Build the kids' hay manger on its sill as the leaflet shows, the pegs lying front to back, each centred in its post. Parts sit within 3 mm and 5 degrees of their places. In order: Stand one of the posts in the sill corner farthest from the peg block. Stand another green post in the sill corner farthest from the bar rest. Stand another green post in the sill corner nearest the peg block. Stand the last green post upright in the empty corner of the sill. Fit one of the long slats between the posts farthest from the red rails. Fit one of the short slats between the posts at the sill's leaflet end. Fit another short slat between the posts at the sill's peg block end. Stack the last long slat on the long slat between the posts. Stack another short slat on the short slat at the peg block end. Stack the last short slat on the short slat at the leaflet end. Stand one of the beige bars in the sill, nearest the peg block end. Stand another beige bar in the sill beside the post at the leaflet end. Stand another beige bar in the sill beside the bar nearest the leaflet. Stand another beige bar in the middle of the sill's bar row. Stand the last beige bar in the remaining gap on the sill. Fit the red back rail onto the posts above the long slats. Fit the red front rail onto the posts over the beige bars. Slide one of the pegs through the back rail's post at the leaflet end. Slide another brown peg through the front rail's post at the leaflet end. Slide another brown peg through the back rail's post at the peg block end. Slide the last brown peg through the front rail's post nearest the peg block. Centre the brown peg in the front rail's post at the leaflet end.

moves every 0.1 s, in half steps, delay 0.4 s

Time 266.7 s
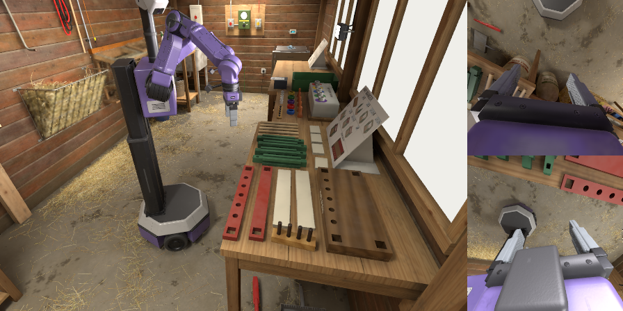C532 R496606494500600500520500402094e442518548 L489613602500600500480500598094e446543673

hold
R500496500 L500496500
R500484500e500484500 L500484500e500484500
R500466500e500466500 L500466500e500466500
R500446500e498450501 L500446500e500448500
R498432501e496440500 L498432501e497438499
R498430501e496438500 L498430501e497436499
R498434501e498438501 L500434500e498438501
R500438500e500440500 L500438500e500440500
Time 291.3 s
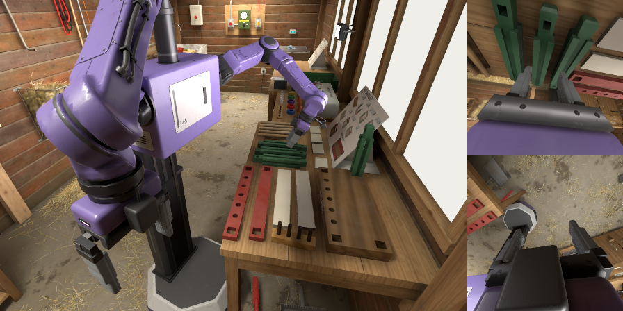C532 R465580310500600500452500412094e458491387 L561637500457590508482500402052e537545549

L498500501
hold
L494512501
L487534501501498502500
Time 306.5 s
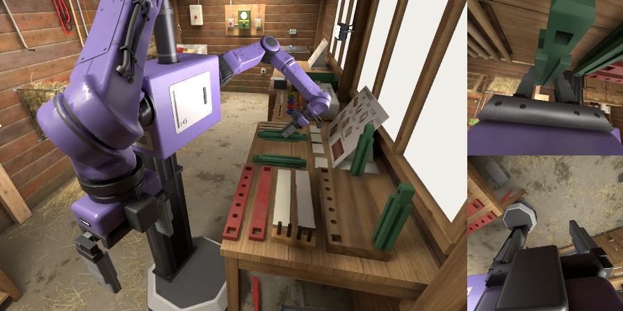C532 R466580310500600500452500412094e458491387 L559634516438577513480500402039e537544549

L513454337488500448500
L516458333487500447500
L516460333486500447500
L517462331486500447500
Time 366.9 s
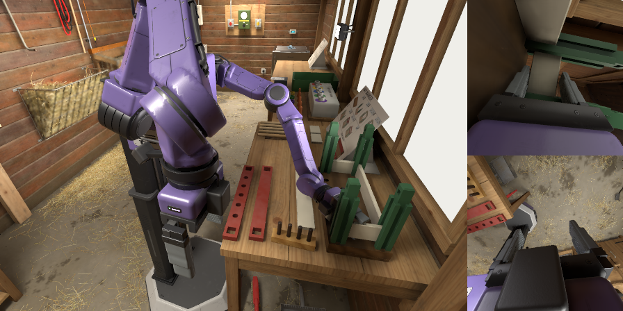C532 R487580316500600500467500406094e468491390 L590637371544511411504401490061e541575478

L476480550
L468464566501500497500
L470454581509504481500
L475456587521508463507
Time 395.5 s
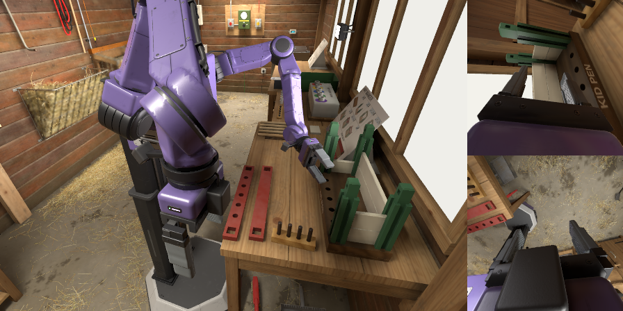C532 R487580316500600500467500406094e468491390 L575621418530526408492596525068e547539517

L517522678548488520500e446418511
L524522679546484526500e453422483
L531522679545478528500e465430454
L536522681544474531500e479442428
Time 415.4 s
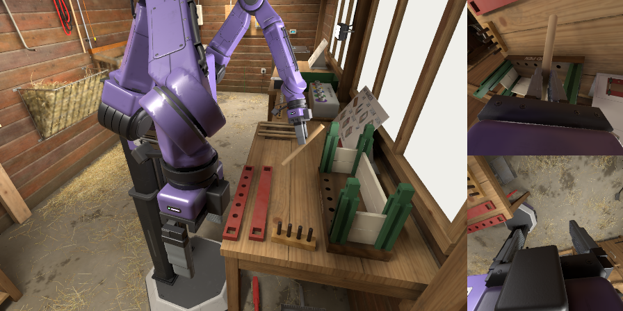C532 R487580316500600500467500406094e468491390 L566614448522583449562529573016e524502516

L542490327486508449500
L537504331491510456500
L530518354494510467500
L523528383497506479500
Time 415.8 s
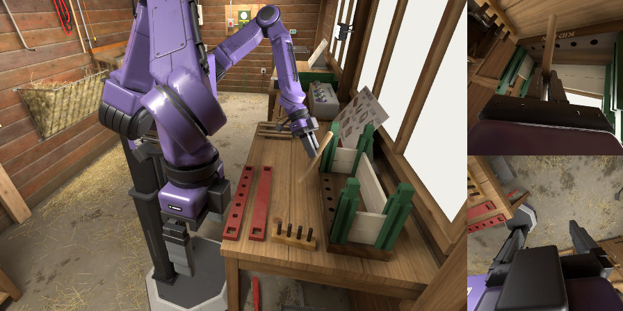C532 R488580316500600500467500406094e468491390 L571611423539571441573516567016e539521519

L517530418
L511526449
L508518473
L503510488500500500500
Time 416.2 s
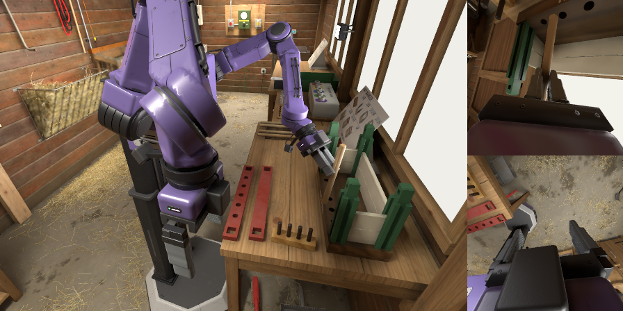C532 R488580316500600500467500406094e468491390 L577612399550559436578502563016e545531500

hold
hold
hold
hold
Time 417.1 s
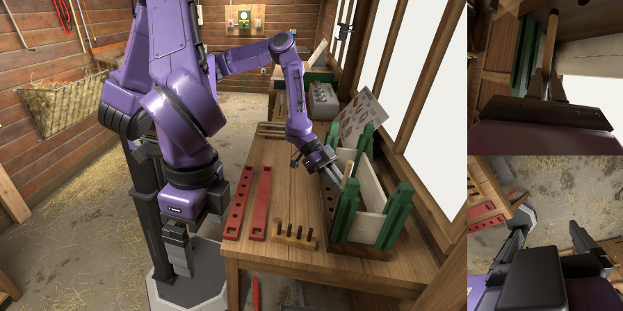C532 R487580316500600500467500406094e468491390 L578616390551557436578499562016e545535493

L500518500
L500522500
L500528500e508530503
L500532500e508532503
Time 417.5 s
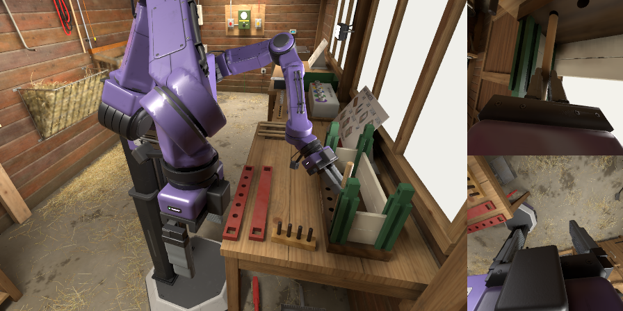C532 R487580316500600500467500406094e468491390 L578617390551557436578499562016e545536493

L500532500e507532501
L500526500e504522500
L500518500e503518497
Le501508497
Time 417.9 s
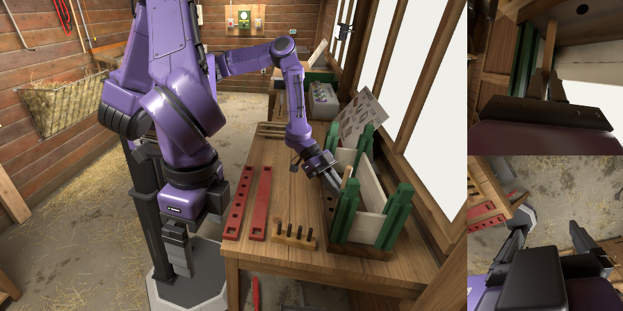C532 R487580316500600500467500406094e468491390 L578621390551557436578499562016e546539493

hold
hold
hold
L500502500500500500515
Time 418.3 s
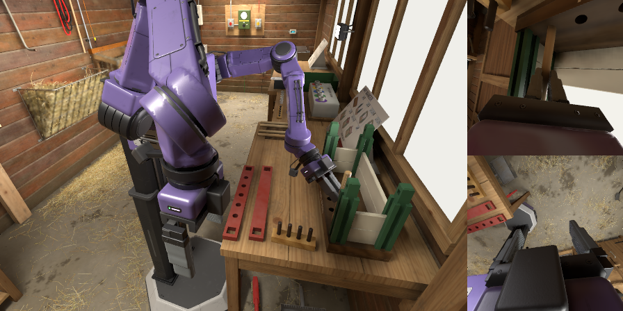C532 R487580316500600500467500406094e468491390 L579625390551557436578499562016e547543493

hold
hold
hold
L497496503
L493492510
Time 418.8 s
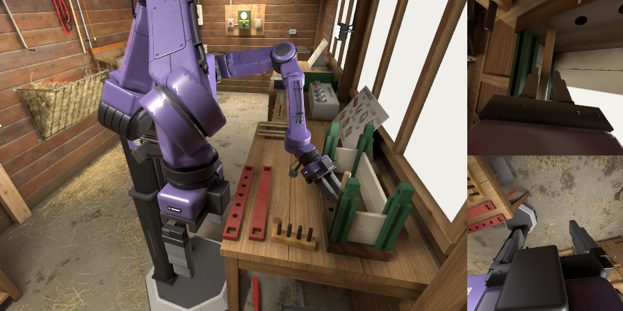C532 R487580316500600500467500406094e468491390 L579625390551557436578500562031e547543493

L488484516
L480478524
L473466534
L464448547
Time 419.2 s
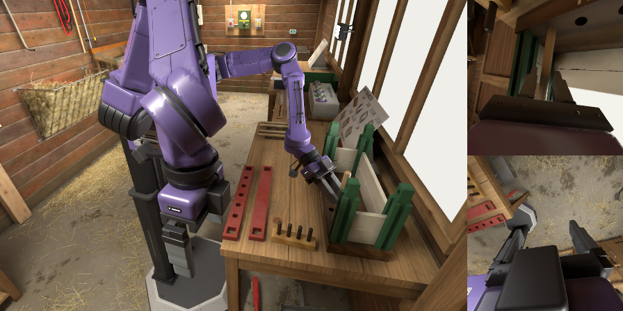C532 R487580316500600500467500406094e468491390 L578625390551557436578500562031e547543493

L464440562496494511500
L472446580490482526500
L481460596483470545500
L488472608480460559500e487482619
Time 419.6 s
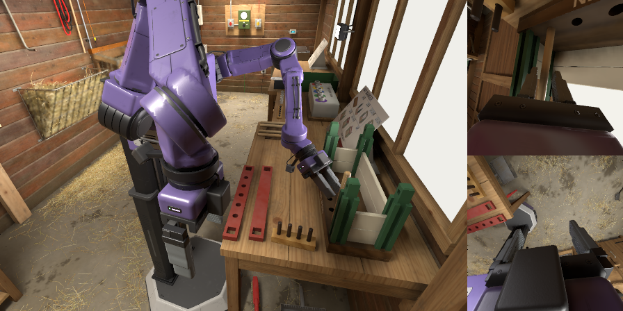C532 R488580316500600500467500406094e468491390 L575621395551557436578500562031e547538497

L493480612479456566500
L493486614480452568500
L493490614480448570500
L493494612482446569500
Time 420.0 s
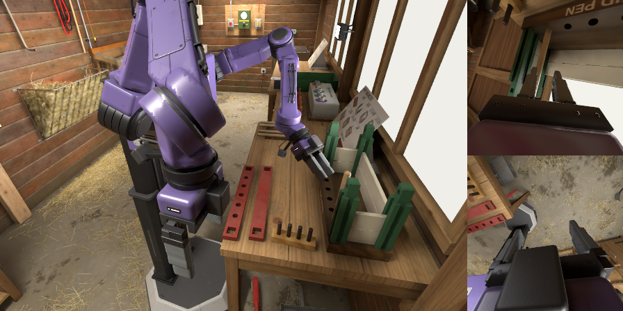C532 R487580316500600500467500406094e468491390 L571613408548562438569517570031e545532512

L493498612484442568500e458498604
L493500612486442567500e455506601
L493504614489440564500e452514595
L494506612491438563500e451520592
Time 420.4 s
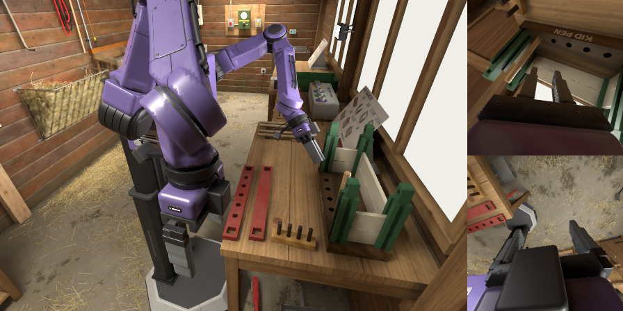C532 R488580316500600500467500406094e468491390 L570611426540571442538544581031e541530530

L494508612492436562500
L494510612494434562500
L493512612496432561500
L493514612498432560500
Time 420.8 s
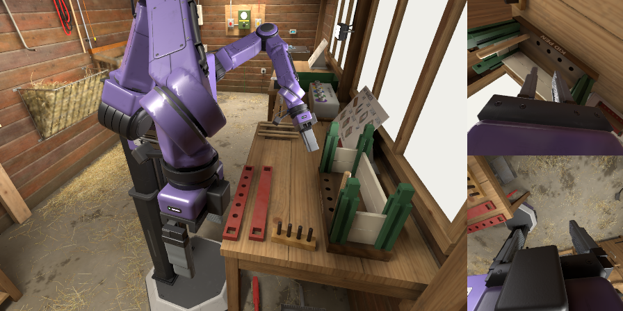C532 R487580316500600500467500406094e468491390 L570611441533579448501555583031e536531541

L494514612501430556500
L494516612503428556500
L494518612505428552500
L494518612507426551500
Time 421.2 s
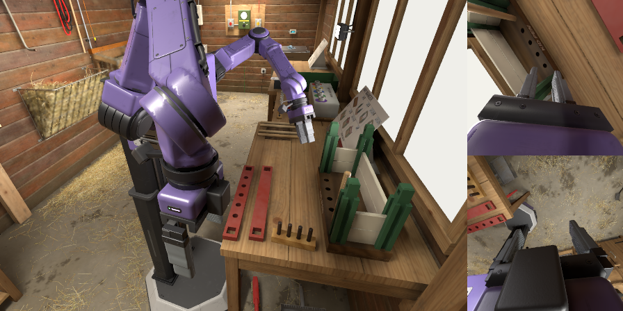C532 R487580316500600500467500406094e468491390 L569613458523586455456551574031e528535554

L494520612511426550500
L494522612513424549500
L494524612514424546500
L494524612517422545500
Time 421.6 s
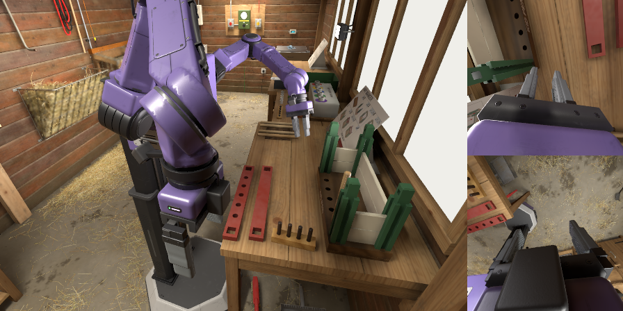C532 R487580316500600500467500406094e468491390 L568615476512592463417530548031e518544565

L494526612519422542500
L494526612522422540500
L494530612523420538500
L494530612527420536500
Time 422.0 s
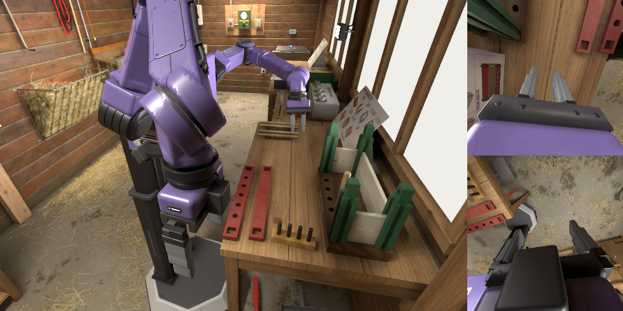C532 R487580316500600500467500406094e468491390 L567618491503596471402508517031e513549569

L494534612528420534500
L494534612532422532500
L493536612533422529500
L493538612536422528500
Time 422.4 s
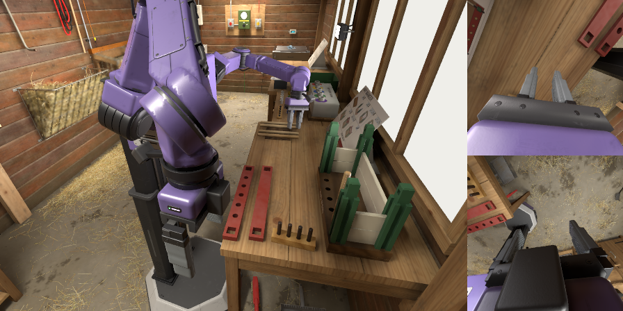C532 R487580316500600500467500406094e468491390 L567622507493598480403488477031e508557572

L494542610537422525500
L494544610539422524500
L493546604539426520500
L493544593536434517500
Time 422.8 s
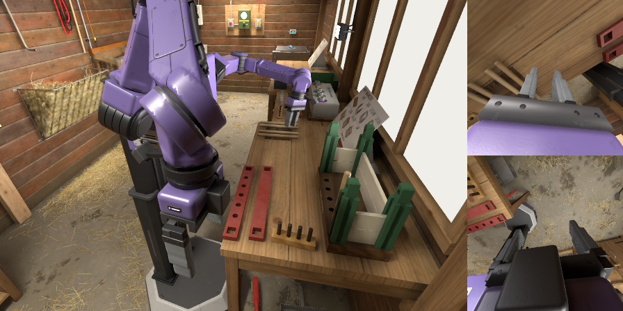C532 R487580316500600500467500406094e468491390 L566628526481598491427480434031e505562574

L493540578532444512500
L495536563526456510500
L498526545520468506500
L499518527
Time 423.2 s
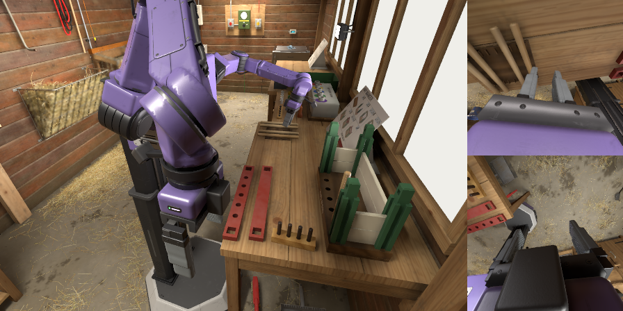C532 R488580316500600500467500406094e468491390 L565635542472596500461489409031e506561573

hold
hold
hold
hold
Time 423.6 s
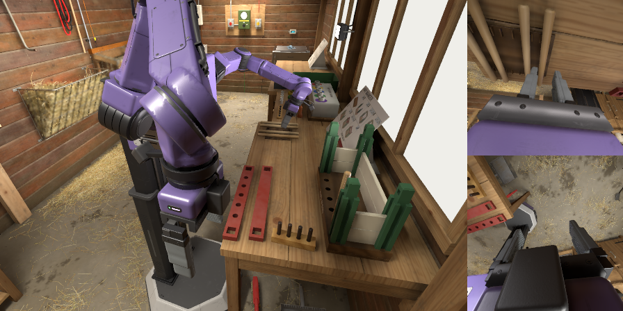C532 R487580316500600500467500406094e468491390 L564639549467594505479498402031e508558572

L494522501
L489544500502500499500
L484566503
L484572503
L486566502
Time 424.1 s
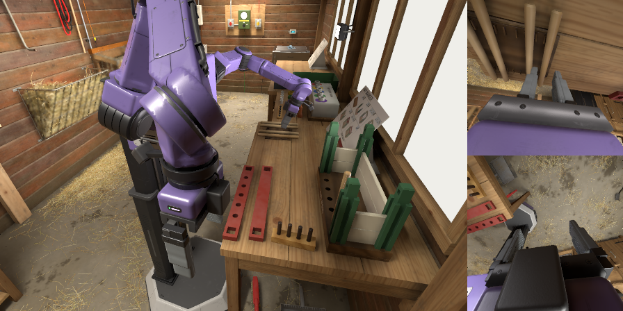C532 R487580316500600500467500406094e468491390 L564640550467594506482500402031e509557572

L489554500
L494536501
L496522500
L498512501
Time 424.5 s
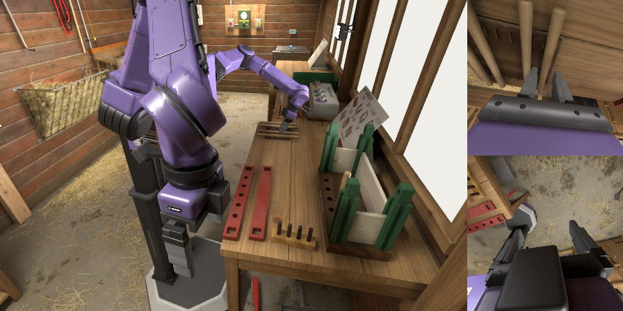C532 R487580316500600500467500406094e468491390 L562649551467594507481501402031e511555571

L498506501500500500468
L500502500
hold
hold
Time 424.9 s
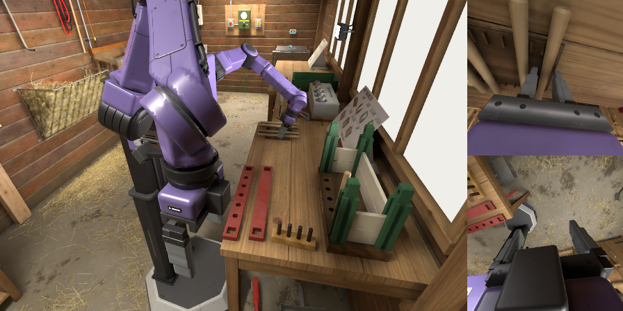C532 R488580316500600500467500406094e468491390 L561655551467594507482501402031e515554569

L500498500
L500492500
L500480500
L500460500
L500442500
L497428499
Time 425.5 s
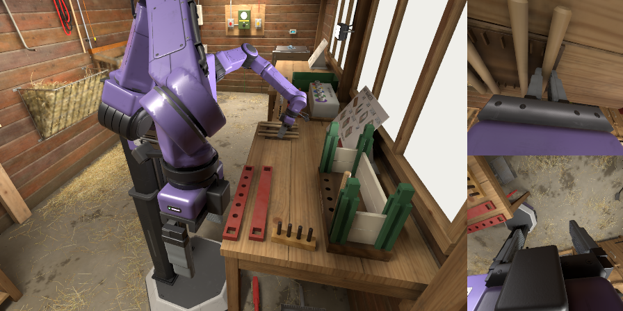C532 R487580316500600500467500406094e468491390 L561655551467594507482501402016e515554569

L497422499
L497440499
L498462501
hold
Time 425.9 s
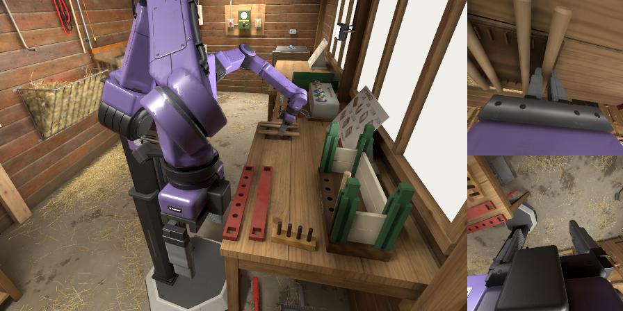C532 R488580316500600500467500406094e468491390 L561649551467594507482501402016e509558572

L500494500
hold
hold
L504482474500498500500
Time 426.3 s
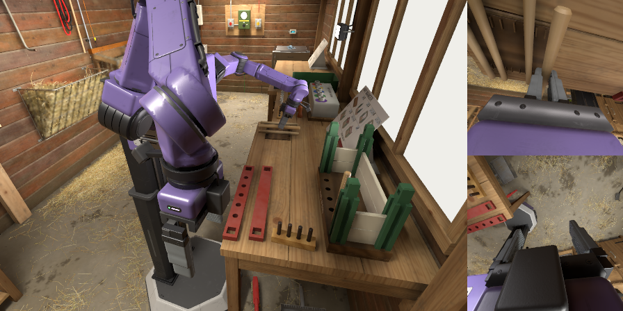C532 R487580316500600500467500406094e468491390 L561641551467594507482501402016e504563574

L509462446502496499500
L513440409503492497500
L511426381503490492500
L511422362505490481500
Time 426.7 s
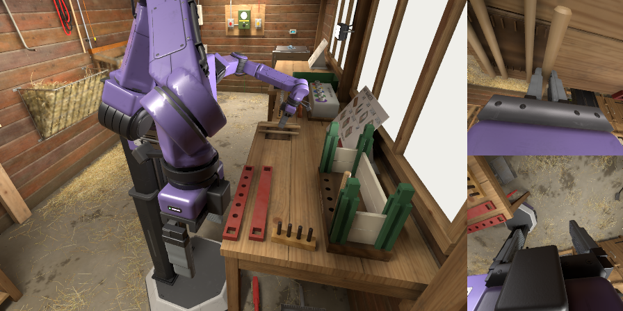C532 R487580316500600500467500406094e468491390 L561640551467594507482501402016e504563574

L509422352506490469500
L507424348506488458500
L507426346506488449500
L506432344505488443500
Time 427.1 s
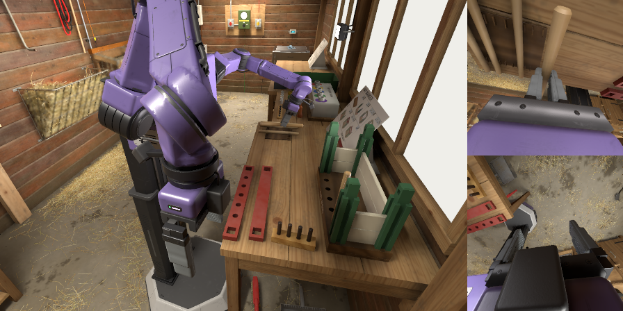C532 R488580316500600500467500406094e468491390 L562634541468594507485502401016e508558572

L507436342505488441500
L509442341503488437500
L510446343501488434500
L512454344500490430500
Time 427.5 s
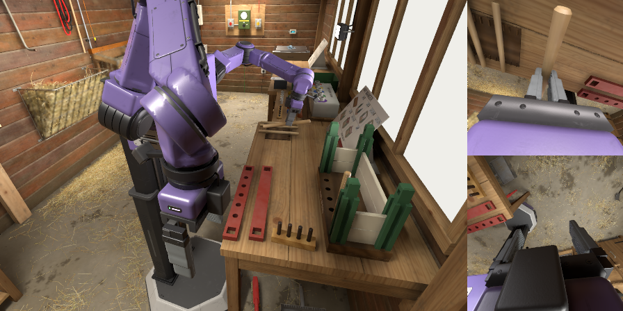C532 R487580316500600500467500406094e468491390 L564621515489599510492510401016e515547568

L515458345499492428500
L520466347496494427500e582434353
L527472348495494424500e578446330
L536484353494496422500
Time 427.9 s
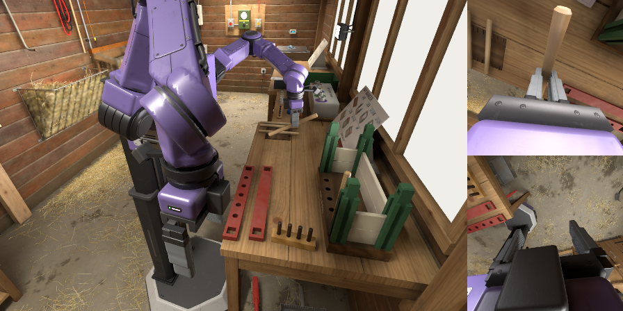C532 R487580316500600500467500406094e468491391 L566613495516598514502514401016e522537561

L545496360494498422500
L557512372493500424500
L566524388494502426500
L574536411496504436500
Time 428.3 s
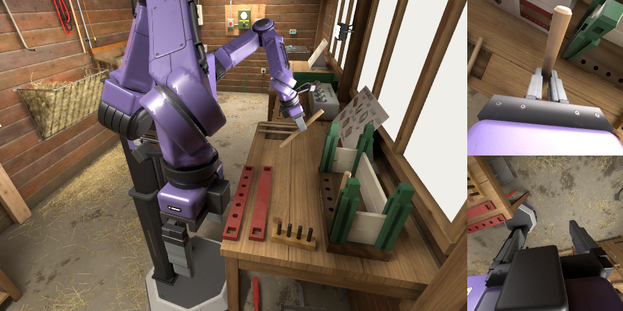C532 R487580316500600500467500406094e468491390 L569607473550585517512513401016e534526540

L575544432498506446500
L570546456500506461500
L560542473501506471500
L542530486501504482500
